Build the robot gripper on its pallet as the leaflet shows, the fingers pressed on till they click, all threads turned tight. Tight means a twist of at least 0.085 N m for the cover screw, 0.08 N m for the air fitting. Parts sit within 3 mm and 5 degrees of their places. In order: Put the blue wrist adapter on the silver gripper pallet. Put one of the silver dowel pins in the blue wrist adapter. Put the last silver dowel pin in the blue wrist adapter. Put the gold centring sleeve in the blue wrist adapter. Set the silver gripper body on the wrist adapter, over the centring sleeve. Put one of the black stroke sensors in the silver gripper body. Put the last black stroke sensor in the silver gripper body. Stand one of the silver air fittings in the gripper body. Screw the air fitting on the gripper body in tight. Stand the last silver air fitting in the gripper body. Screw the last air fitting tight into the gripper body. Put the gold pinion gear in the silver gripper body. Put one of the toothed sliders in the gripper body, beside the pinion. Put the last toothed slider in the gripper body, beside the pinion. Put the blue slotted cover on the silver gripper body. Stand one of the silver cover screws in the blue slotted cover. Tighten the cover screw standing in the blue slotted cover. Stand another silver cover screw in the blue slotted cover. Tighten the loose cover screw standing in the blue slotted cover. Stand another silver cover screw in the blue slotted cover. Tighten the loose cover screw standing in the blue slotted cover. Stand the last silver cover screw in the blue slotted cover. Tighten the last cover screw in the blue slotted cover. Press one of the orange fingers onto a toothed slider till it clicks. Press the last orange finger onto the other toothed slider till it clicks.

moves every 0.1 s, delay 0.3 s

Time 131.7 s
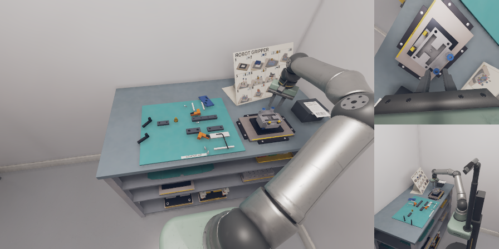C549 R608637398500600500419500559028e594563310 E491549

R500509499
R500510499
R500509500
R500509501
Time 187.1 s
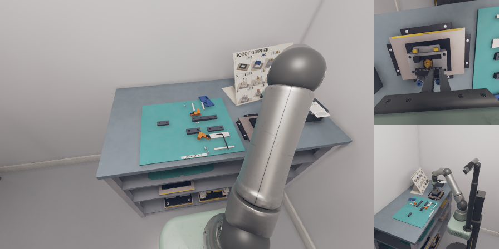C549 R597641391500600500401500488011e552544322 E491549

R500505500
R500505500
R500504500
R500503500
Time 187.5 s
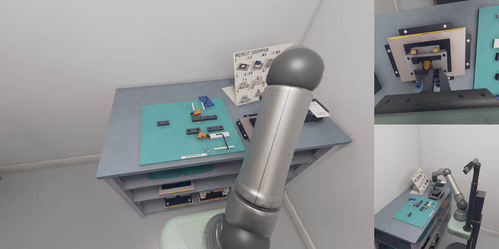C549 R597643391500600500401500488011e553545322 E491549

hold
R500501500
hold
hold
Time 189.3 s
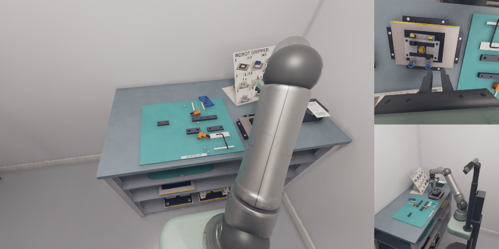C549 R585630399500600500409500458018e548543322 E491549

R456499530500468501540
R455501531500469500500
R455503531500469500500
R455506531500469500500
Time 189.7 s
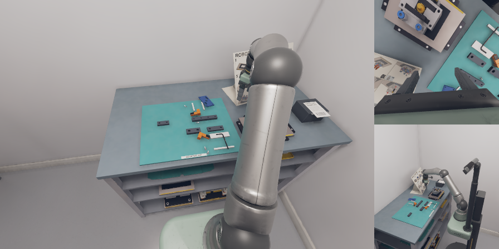C549 R565628413499600500440499420109e543549329 E491549

R457510530501469500500
R457515529501469501500
R462522526500470501500
R470529522500472500500
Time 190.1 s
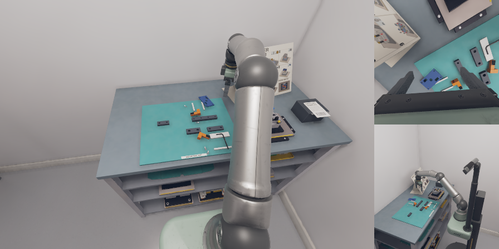C549 R545629426500600499484499401110e538560339 E491549

R479533515501477500500
R488533509501482501500
R494530504500488501500
R498526502500494500500
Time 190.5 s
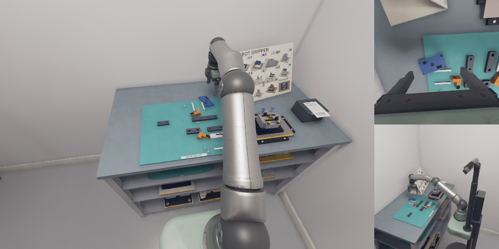C549 R530640437499600499528499404110e533575348 E491549

R499517500
R501507499
R501501500500500500500
hold
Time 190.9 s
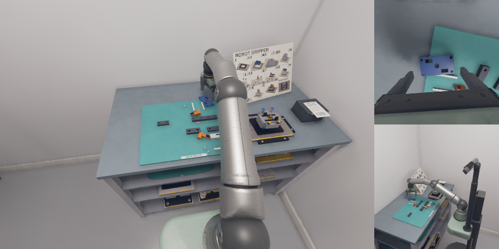C549 R528653439499600499543500410110e532580350 E491549

hold
R500507500e504502500
R500513500
R500515500
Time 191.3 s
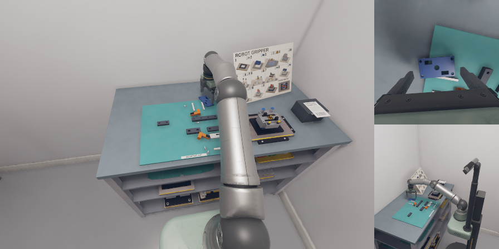C549 R528654439499600499543500410110e532580350 E491549

R499513499
R500511499
R500508500
R500505500
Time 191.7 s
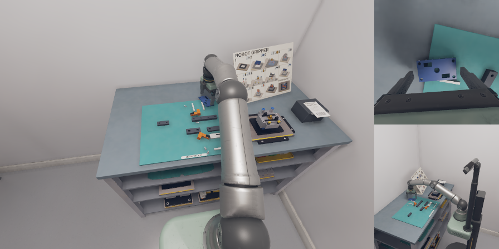C549 R528659438499600499543500410110e534582351 E491549

hold
hold
R500499500501500500460
R500499500500500500460
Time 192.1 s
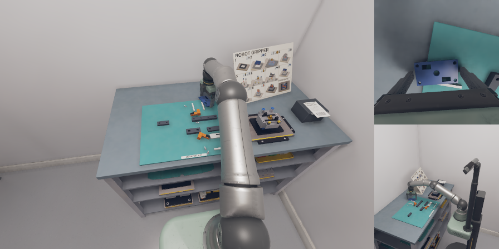C549 R528662438499600499543500410110e533582351 E491549

R500500500500500500460
R500501501500500500490
R500498500500500500490
R500494500500500500490
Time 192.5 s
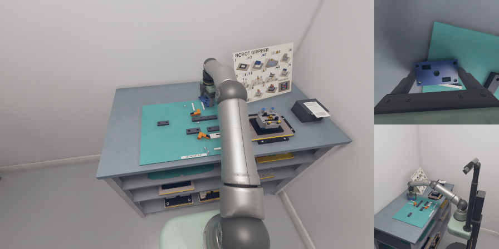C549 R528662438499600499543500410100e534582351 E491549

R500489500
R500486500
R500485500
R500489500
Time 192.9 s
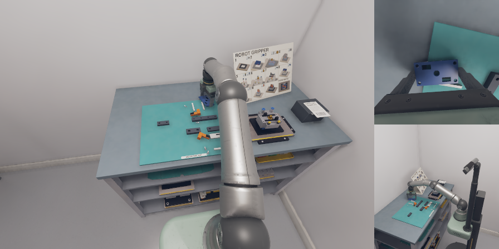C549 R528660438499600500543500410100e533581350 E491549

hold
hold
R501487499500497500500
R503473498501494500500
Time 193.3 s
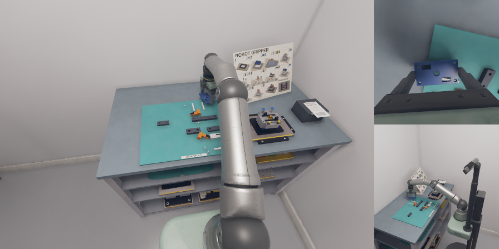C549 R528655438499600500543500410100e533580350 E491549

R508463495502490500500
R514461490502486500500
R523463484501483500500
R531468478501482499500
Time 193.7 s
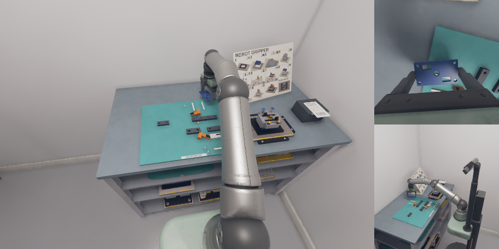C549 R529647438499600501549501413100e534574347 E491549

R537477474502482499500
R540483472502482500500
R542489472502482500500
R542493472502482499500
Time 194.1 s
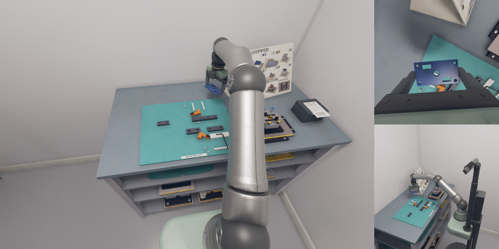C549 R540632430500600503570503428100e543558337 E491549

R543496470502482498500e525480472
R543498471502482499500
R543499471502482499500
R542500471502482498500
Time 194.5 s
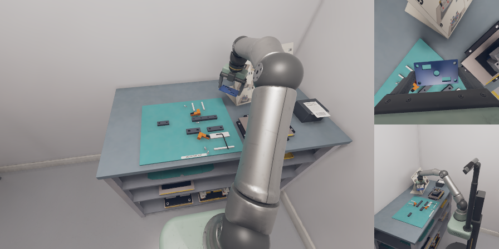C549 R559628417499600507587504451100e553547324 E491549

R542502471502482498500
R542503471502482498500
R540503472502484498500
R537505475501485498500
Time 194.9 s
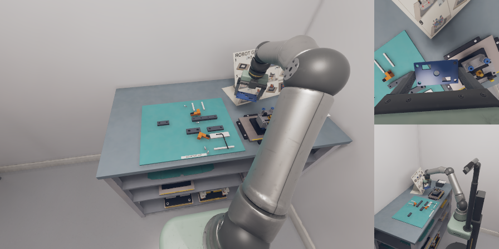C549 R580628403499599510598503480100e562541313 E491549

R533507478501487499500
R528508481501489499500
R520511486501493499500
R513515491501496499500
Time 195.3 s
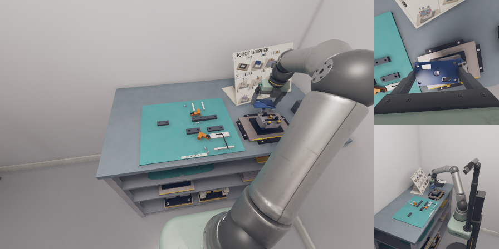C549 R596631391499599513600501504100e569539304 E491549

R506515496
R502511499
R500506500
hold
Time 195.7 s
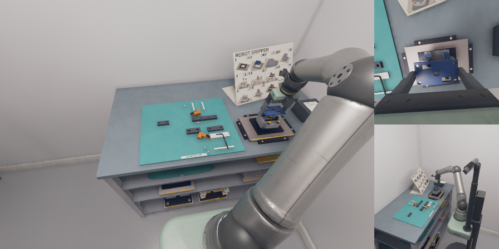C549 R603636387499599514599500511100e573540303 E491549

R500500500
R500500501500499500500
hold
hold
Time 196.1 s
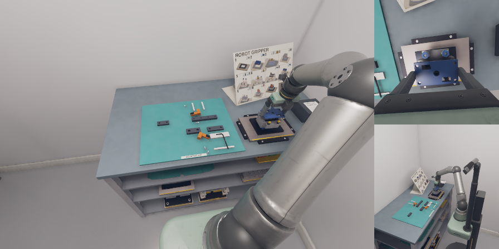C549 R603638387499599514599500511100e573540303 E491549

R500501500
R500503500
R500504500
R500504500
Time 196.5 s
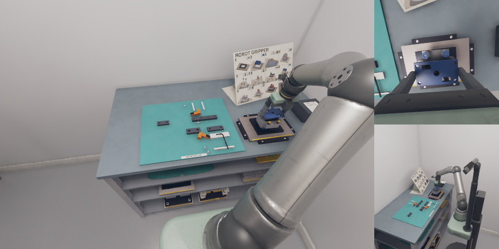C549 R603638387499599514599500512100e574541303 E491549

R500505500
R500505500
hold
hold
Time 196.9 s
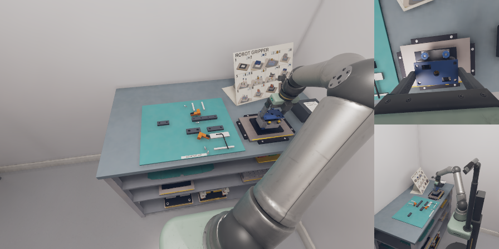C549 R603641387499599514599500512100e574541304 E491549

hold
R500503500
R500506500
R500507500
R500506500
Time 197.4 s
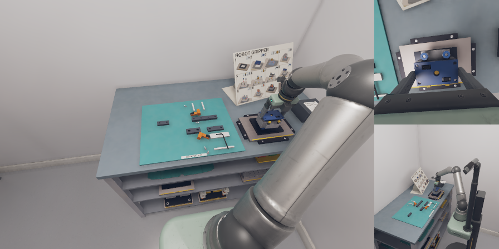C549 R603642387499599514599500512100e574542304 E491549

R500505499
R500504499
R501502500
hold
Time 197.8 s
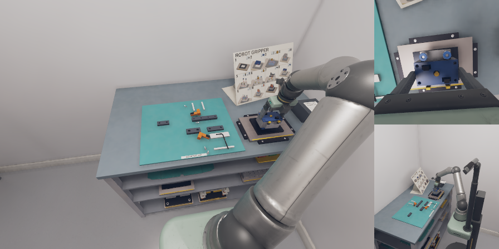C549 R603645387499599514599500512100e575542305 E491549

hold
R500501500500501500510
R500501500500501500506
hold
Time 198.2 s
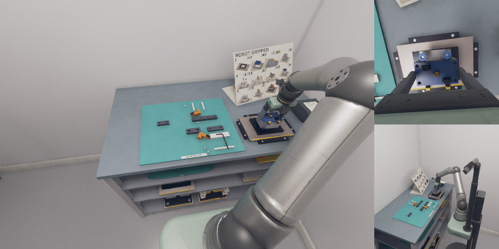C549 R603645387499599514599500512100e575543305 E491549

hold
R500498500
R499490501
R496481501
R483480503499501500500
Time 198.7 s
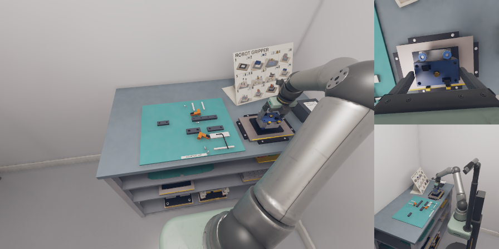C549 R603645387499599514599500511106e575543305 E491549

R469484505498503500500
R456489500498505500500e480488497
R450493493498506501460
R448496486498506501460
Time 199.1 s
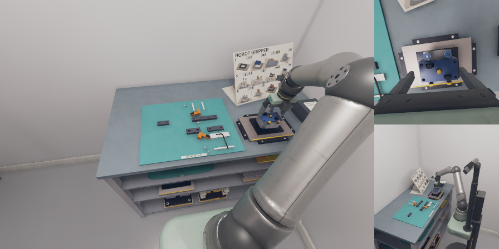C549 R598638388499599513600500510106e569539304 E491549

R448498482497506501460
R450499477497506501460
R452500475497506500465
R452501473497506500500
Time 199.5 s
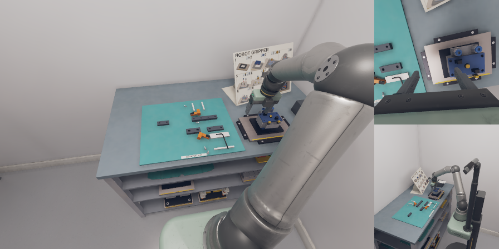C549 R576635384499600510600501501066e558532300 E491549

R453502470497506501500
R455504468498506501500
R457506467498505500500
R458508466497505500500
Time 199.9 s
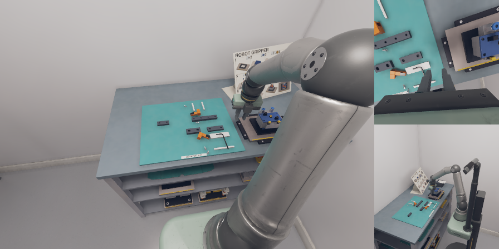C549 R552635371500600505599501490024e547526293 E491549

R460511466497506501500
R464515467497506501500
R469518470497505500500
R477522477498504500500
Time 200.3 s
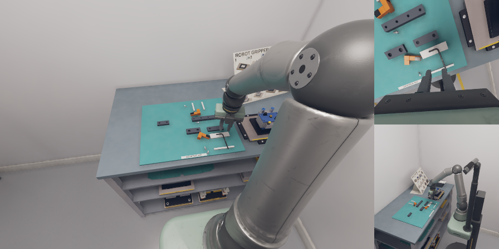C549 R533639356500600502598501481024e538523285 E491549

R485525483499503500500
R492525491
R497521497
R499512499
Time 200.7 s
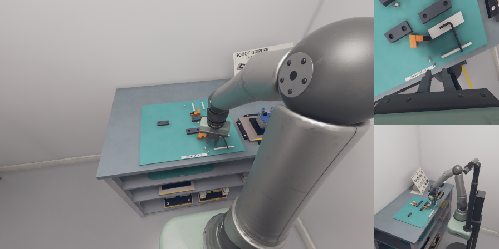C549 R523647346500600500597500475024e536523286 E491549

hold
R500500500
hold
R501501500
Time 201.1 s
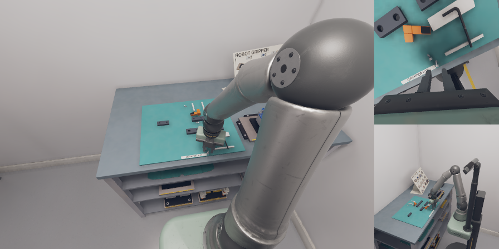C549 R522655344500600499597500475024e536524291 E491549

R501507500
R501513501
R501514501e507506514
R500513500e506505512
R501510500e502504510
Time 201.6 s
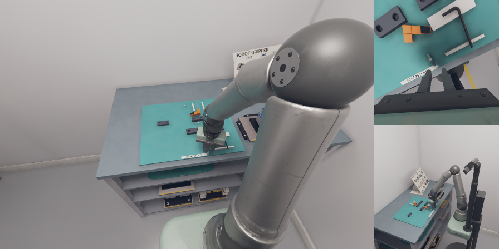C549 R522657345500600499597500475024e537525294 E491549

R500508500
hold
hold
hold
